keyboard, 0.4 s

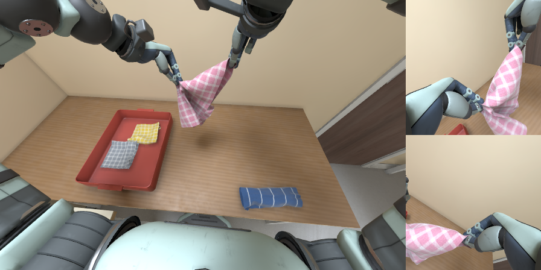R 75 169 335, -15 98 10, 29 -6 96, 0, tips 15 34 105, 21 42 105, 5 34 103, -8 36 46. L -71 220 340, 43 89 -12, -26 0 -96, 0, tips 11 -33 105, 21 -39 105, 4 -43 105, -8 -36 47. Base. Head 5 55. Camera 638, 0 82 57, 100 0 0

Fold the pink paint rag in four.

R> r18 s5 k2 q1 l11 L> d8 f3 s1 e3 l3
